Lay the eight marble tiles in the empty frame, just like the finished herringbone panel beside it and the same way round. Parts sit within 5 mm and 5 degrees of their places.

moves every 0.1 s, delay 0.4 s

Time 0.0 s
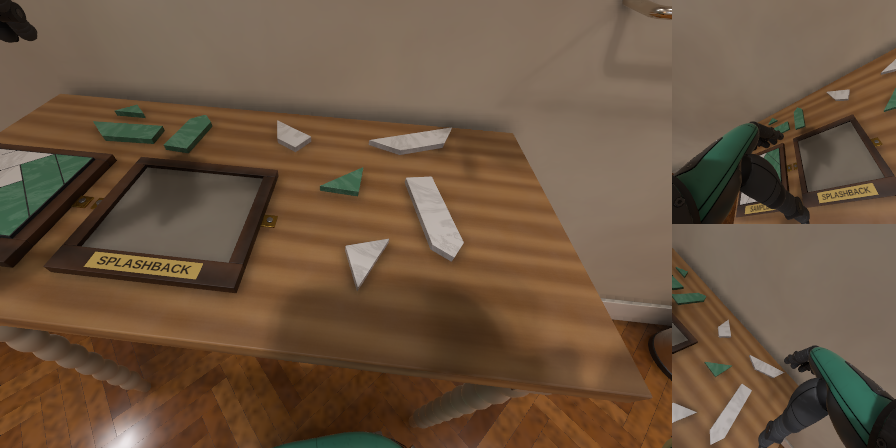C551 R541507327500600500485500599096t515488623i521606624m504606625r487607622l472604602e609503270 L432522306500600500516500401096t515512623i521394624m504394625r487393622l472396602e377514234 E491537

hold
B501504502
B504514507
B508528513
B511542519
B514553524
R494499500 B516561528
B517563530
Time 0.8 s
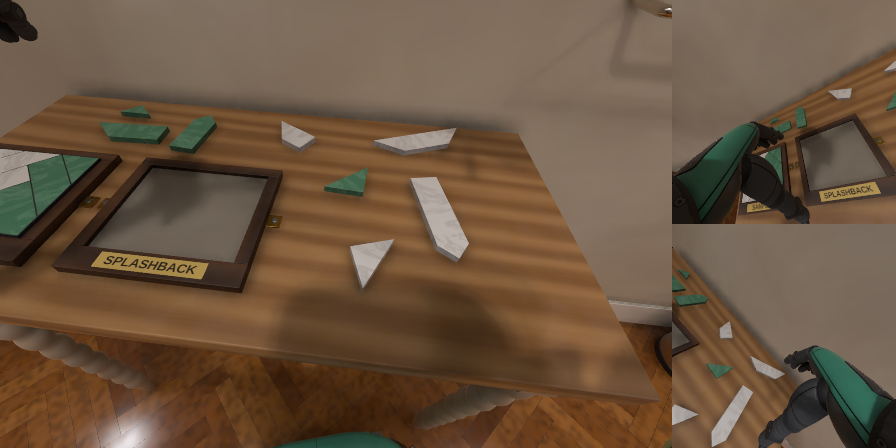C551 R541507327499600500486500599096t515488623i521606624m504606625r487607622l472604602e607503270 L432521306499600500516501401096t515512623i521394624m504394625r487393622l472396602e375514235 E491537

B516562529
L501499499 B514557527
B512549522
B510537517
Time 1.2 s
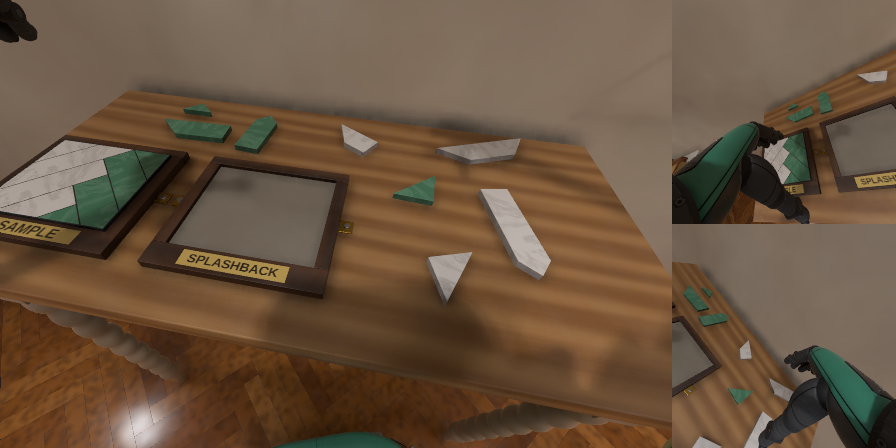C551 R541507327500600500485500599096t515488623i521606624m504606625r487607622l472604602e609503270 L432522306500600500516500401096t515512623i521394624m504394625r487393622l472396602e377514234 E491537

B507523511
hold
hold
hold
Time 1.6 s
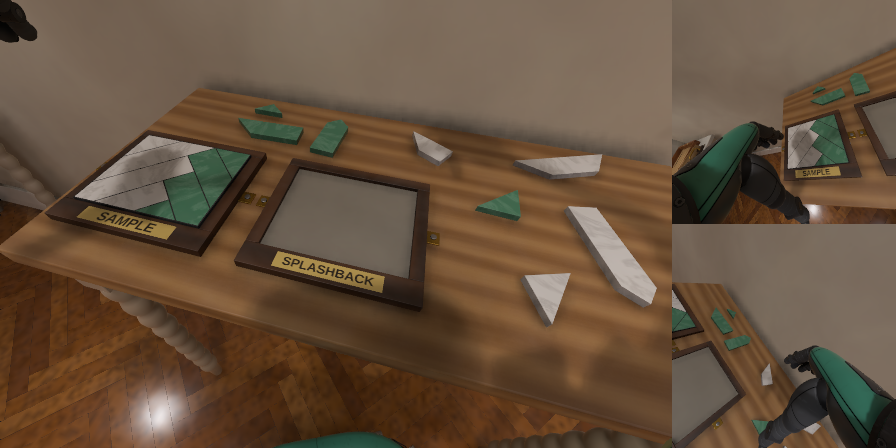C551 R541507327500600500485500599096t515488623i521606624m504606625r487607622l472604602e610503270 L432522306500600500516500401096t515512623i521394624m504394625r487393622l472396602e379514234 E491537

hold
hold
hold
hold
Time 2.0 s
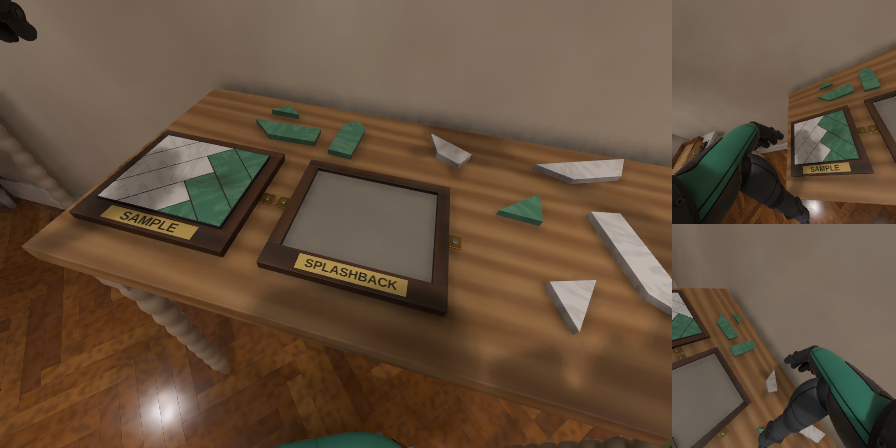C551 R541507327500600500486500599096t515488623i521606624m504606625r487607622l472604602e608503270 L432522306499600500516500401096t515512623i521394624m504394625r487393622l472396602e376514234 E491537

hold
hold
hold
hold
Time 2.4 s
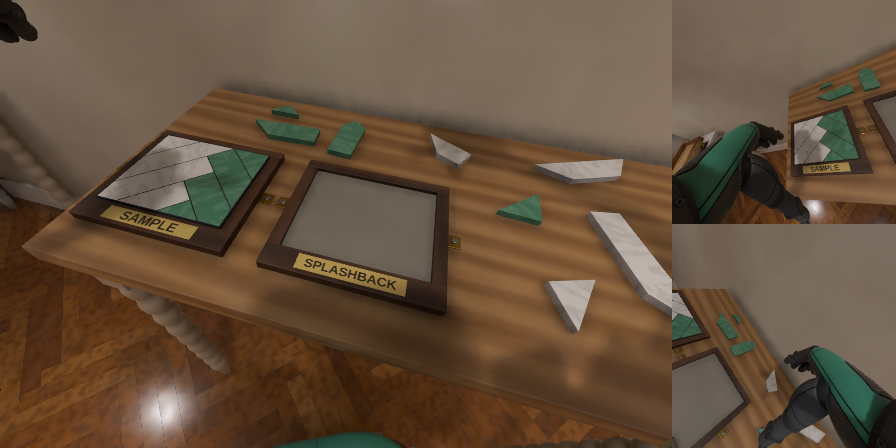C551 R541507327500600500485500599096t515488623i521606624m504606625r487607622l472604602e609503270 L432522306500600500516500401096t515512623i521394624m504394625r487393622l472396602e378514234 E491537

hold
Ri501500500r500487501l500497502
Ri502500500m501500500r500460494l502476507
Ri502500500m502500500r502439468l506444494
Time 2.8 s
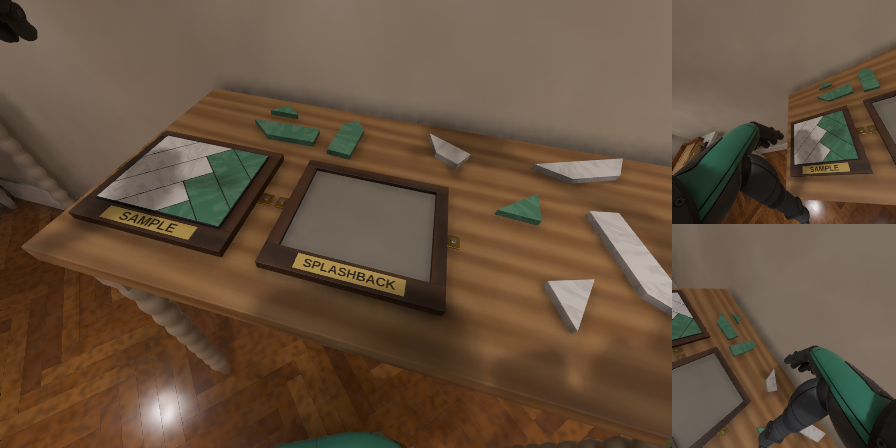C551 R541507327500600500485500599096t515488623i521606624m504606625r487607622l472604602e609503270 L432522306500600500516500401096t515512623i521394624m504394625r487393622l472396602e377514234 E491537

Rm502500500r503449451l507439465
Rr502476453l504462454
Rr501495474l501490464
Rl500500488
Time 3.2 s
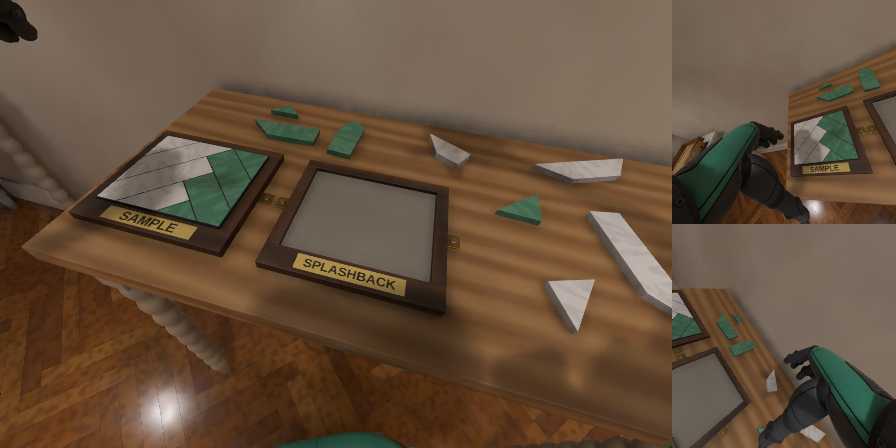C551 R541507327500600500485500599096t515488623i523605624m505606625r487564614l474576609e609503270 L432522306500600500516500401096t515512623i521394624m504394625r487393622l472396602e377514234 E491537

Rl501500498
Rr500500499l501500498
R498501499499499501500l500501497
R494504498498499504500
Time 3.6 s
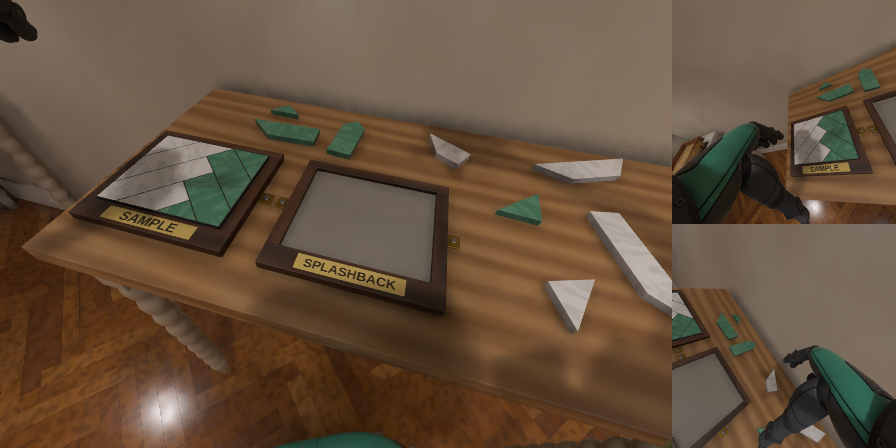C551 R541507327500600500485500599096t515488623i523606624m506606625r490540567l478538562e609503270 L432522306500600500516500401096t515512623i521394624m504394625r487393622l472396602e377514234 E491537

R490506498496498506500l500501499
R487508496495497509500
R483509495493496512500
R480511493491496514500e504505498
R477511491489496517500
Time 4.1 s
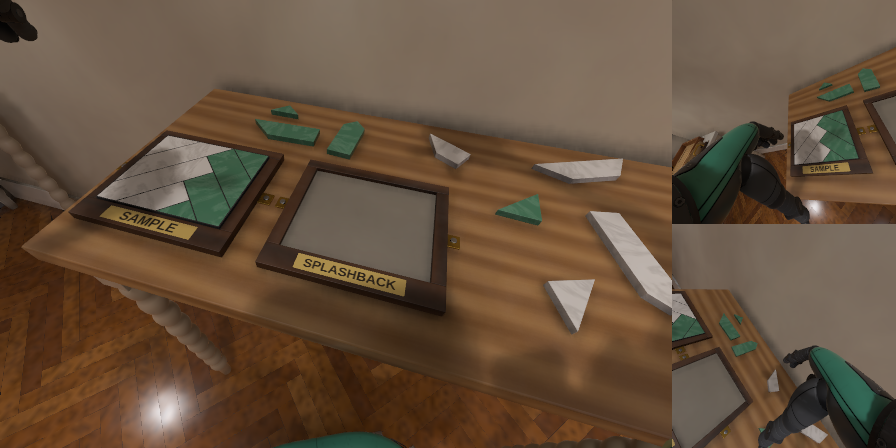C551 R540508327496600498484501599096t515488623i523606624m506606625r490540566l478539560e609504270 L432522306500600500516500401096t515512623i521394624m504394625r487393622l472396602e377514234 E491537

R474509489487497520500
R472507487485497523500
R470503486482498525500e506511498
R470499485480499528500e506509496
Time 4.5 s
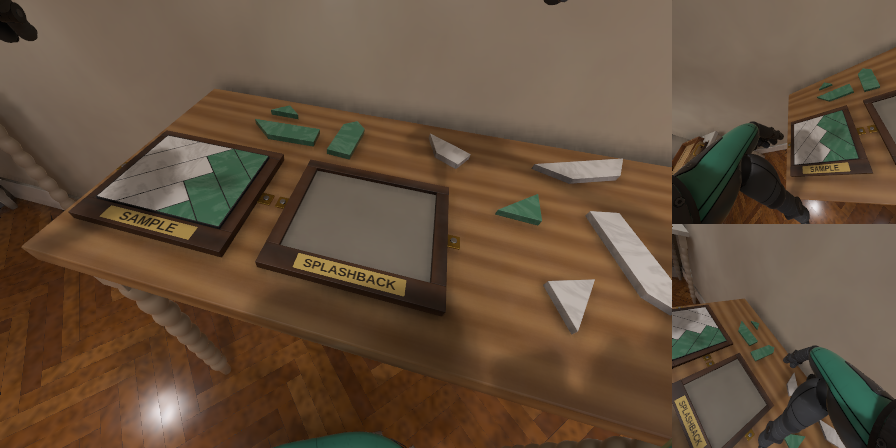C551 R532512324481597487478509597096t515488623i523606624m506606625r490540566l478539560e610506270 L432522306500600500516500401096t515512623i521394624m504394625r487393622l472396602e377514234 E491537

R471493485477501531500
R474486488474504533500
R478480493470506534500
R483475500467508536500e507515495
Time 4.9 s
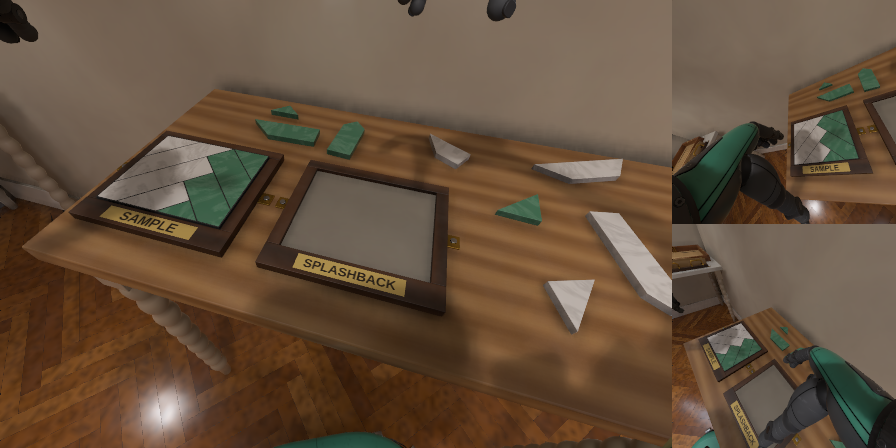C551 R519513318452581466470521593096t515488623i523606624m506606625r490540566l478539560e612510270 L432522306500600500516500401096t515512623i521394624m504394625r487393622l472396602e377514234 E491537

R489471508464511537500e508513492
R498469519461514537500e509515491
R507470531457516537500e507514492
R515470542455518538500
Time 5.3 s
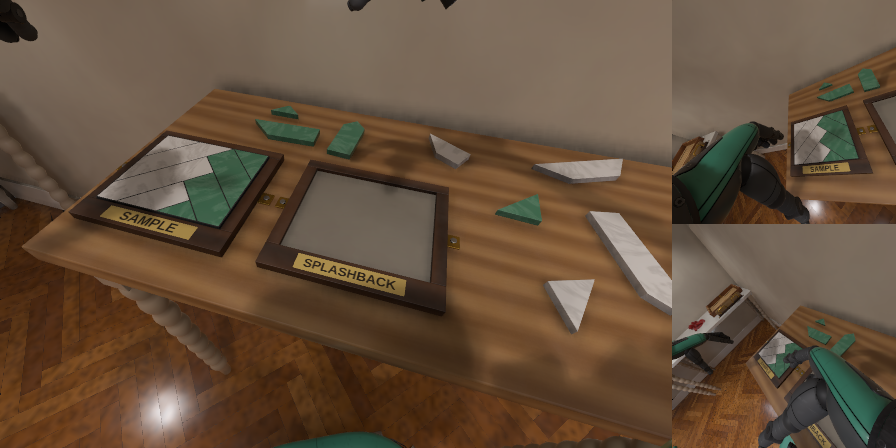C551 R508506313423536448461539584096t515488623i523606624m506606625r490540566l478539560e615517269 L432522306500600500516500401096t515512623i521394624m504394625r487393622l472396602e377514234 E491537

R517466548455519539500
R517463549457519538500
R518465549457518536500
R522476549456517535500
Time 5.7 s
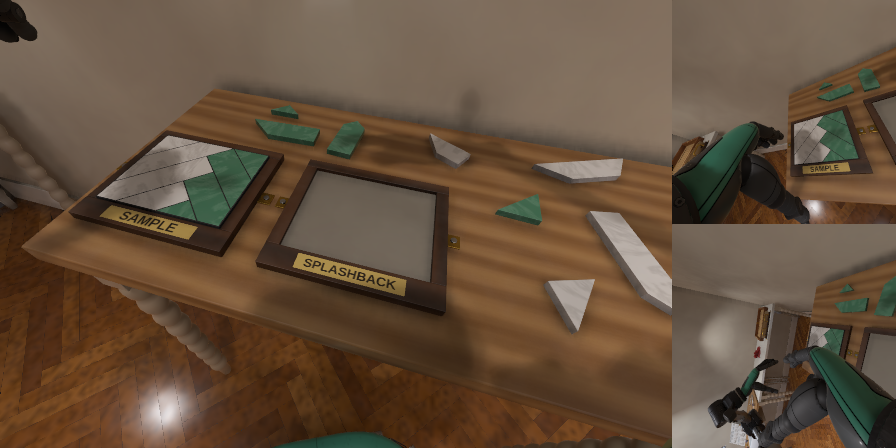C551 R507491323413466464451558565096t515488623i523606624m506606625r490540566l478539560e618522266 L432522306500600500516500401096t515512623i521394624m504394625r487393622l472396602e377514234 E491537

R525491548454517534500
R526509545452517532500e494500508
R524523539451516531500
R518535530452516528500
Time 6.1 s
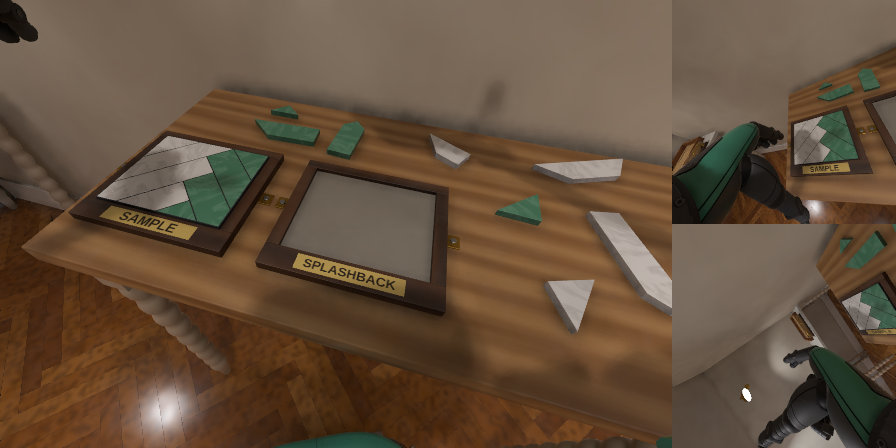C551 R515476345441422520433561543096t515488623i523606624m506606625r490540566l478539560e617523268 L432522306500600500516500401096t515512623i521394624m504394625r487393622l472396602e377514234 E491537

R510536520456516524500
R502535511460517521500
R496537505461518522500
R489543501462519525500e474499529
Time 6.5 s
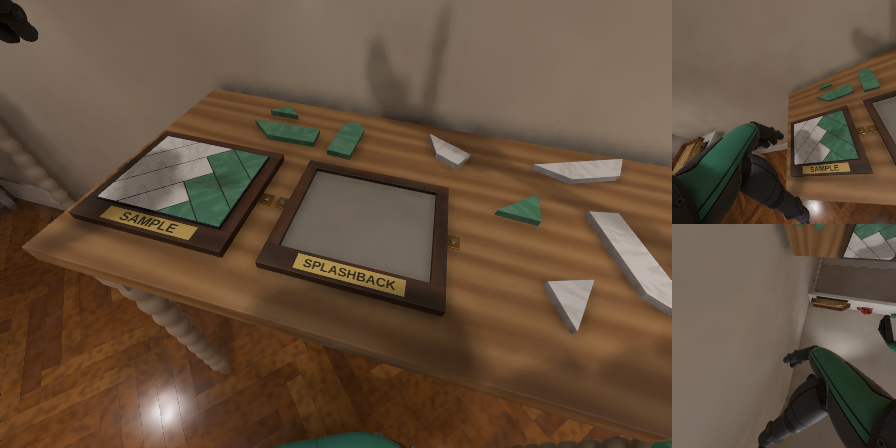C551 R527482365486438577416549523096t515488623i523606624m506606625r490540566l478539560e615524272 L432522306499600500516500401096t515512623i521394624m504394625r487393622l472396602e377514234 E491537

R483547497464521528500e471504531
R480548493467523529500e468508531
R480544488470525528500e467507528
R480541483472526526500e467507525
